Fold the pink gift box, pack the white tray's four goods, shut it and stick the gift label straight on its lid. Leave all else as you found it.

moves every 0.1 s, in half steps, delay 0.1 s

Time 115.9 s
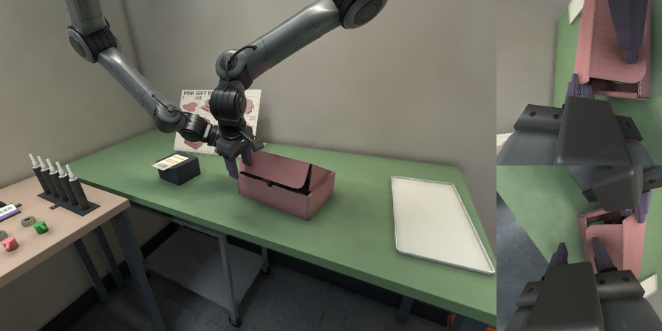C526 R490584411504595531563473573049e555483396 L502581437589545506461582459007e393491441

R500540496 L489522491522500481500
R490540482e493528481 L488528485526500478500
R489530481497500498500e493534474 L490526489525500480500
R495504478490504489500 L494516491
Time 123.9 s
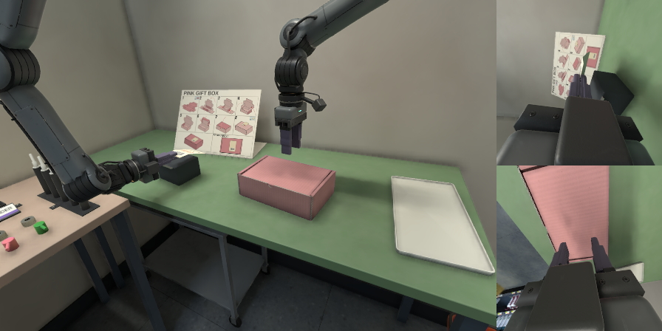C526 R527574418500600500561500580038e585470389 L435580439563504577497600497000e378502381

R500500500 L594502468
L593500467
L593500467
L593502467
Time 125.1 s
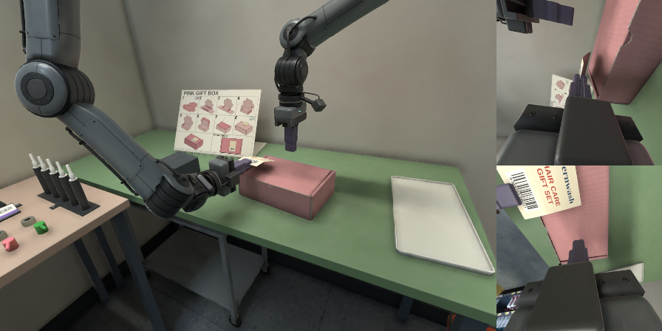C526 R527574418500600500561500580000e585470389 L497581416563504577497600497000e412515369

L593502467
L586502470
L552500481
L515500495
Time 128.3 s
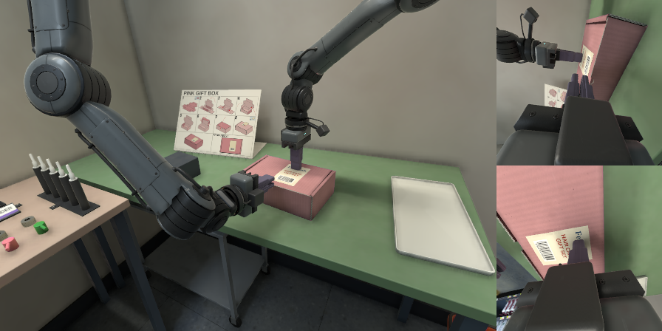C526 R531591424500600500560500580000e580478388 L508583393563515577491599488007e422513358

R479492470 L484476478
R476498468 L484478480
R476502468 L484478480
R477508469 L483478482
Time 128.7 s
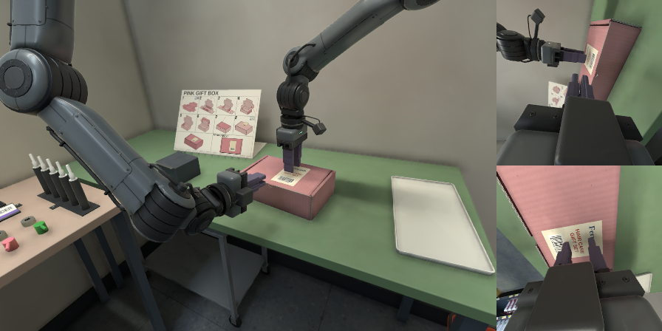C526 R527589418500600500560500580036e581478387 L503578387563515577491599488007e415511355

R482512476 L487480482501500498540
R493518488 L490484486501500498540
R501518498 L494490494500500500540
R502514501 L498496499500500500540
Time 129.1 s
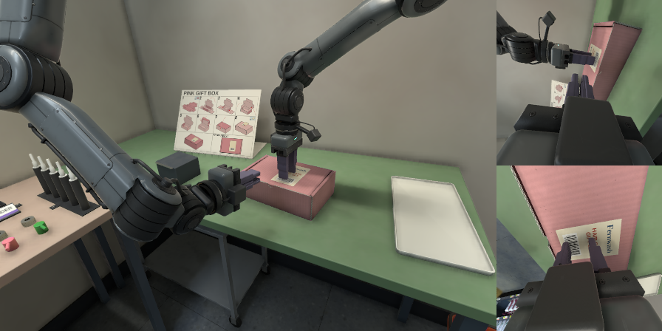C526 R523592413500600500560500580036e580481386 L500573383563514577491599489007e410509354

R498508499 L500500500500500500540
L500500500500500500540
L498500499500500500540
L498500499500500500540
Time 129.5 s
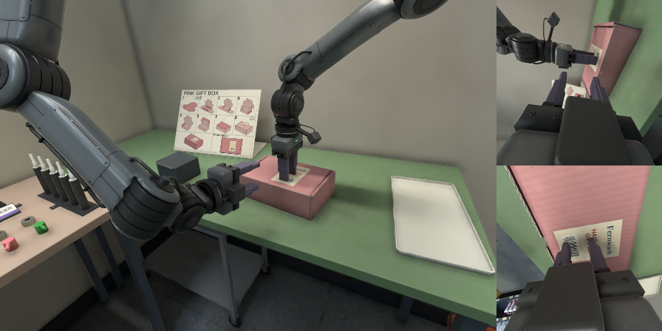C526 R524593413500600500560499580036e579482386 L500573383563514577491599489049e410509354

L497500501500500500531
L499500502
hold
hold
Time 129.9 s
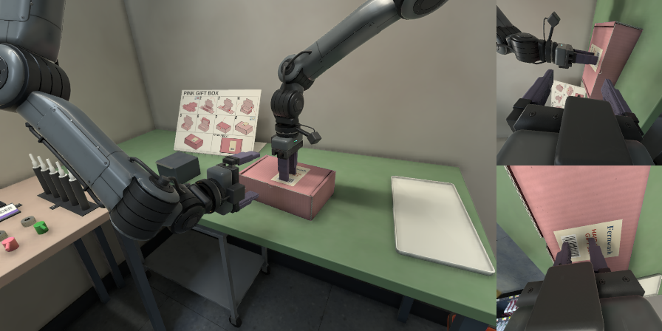C526 R524593413500600501560499580036e579482386 L500573383563514577491599489094e410509354

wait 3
L497500498
hold
L497500501
hold
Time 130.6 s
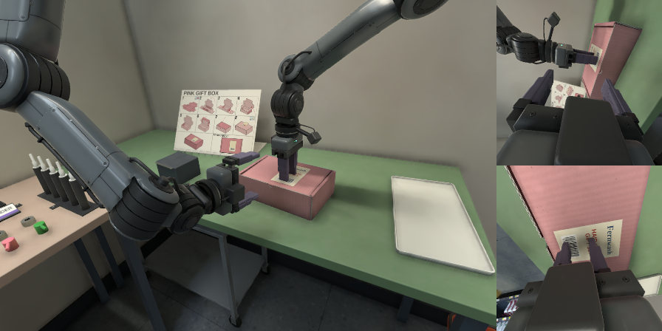C526 R524593413500600501560499580036e579482386 L499573383563514577491599489094e410509354

hold
R500482500
R499456502499500502540e516474508
R503440507499500502540
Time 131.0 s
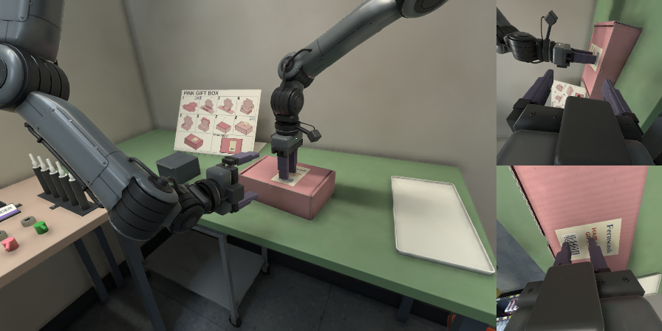C526 R523590413500600500561500580036e580481386 L499573383563514577491599489094e409509354

R506438509498500499540
R507440507498500499540
R505446508500500500540
R504468505500500500537
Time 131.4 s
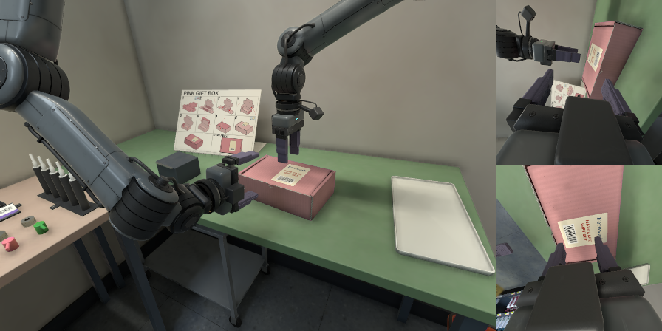C526 R525576415500600500560500580064e584474388 L499573383563514577491599489094e409509354

hold
hold
hold
hold
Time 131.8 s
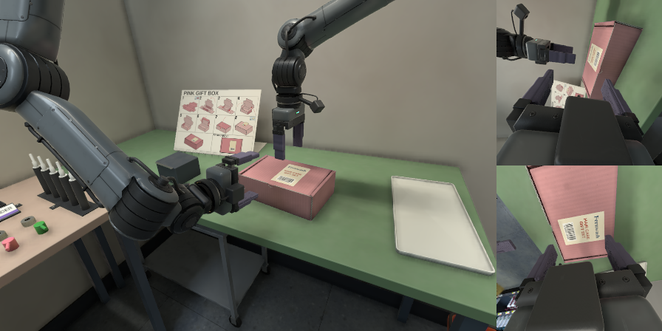C526 R525574415500600500560500580094e585472388 L499573383563514577491599489094e409509354

R500500500
hold
hold
hold
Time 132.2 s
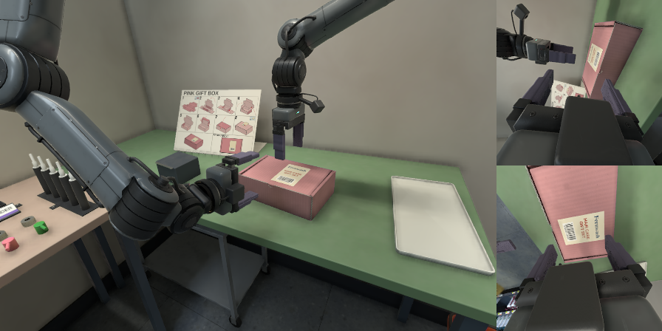C526 R525574415500600500560500580094e585472388 L499573383563514577491599489094e409509354

hold
hold
hold
hold
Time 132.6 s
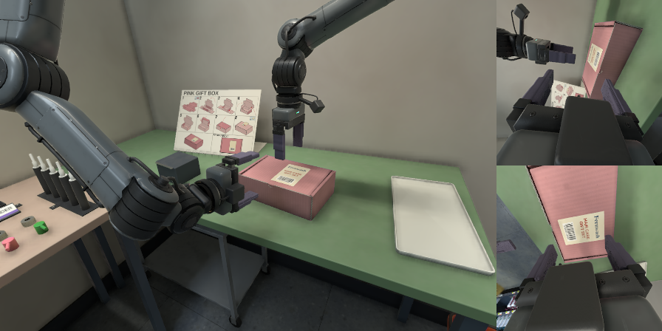C526 R525574415500600500560500580094e585472388 L499573383563514577491599489094e409509354

done
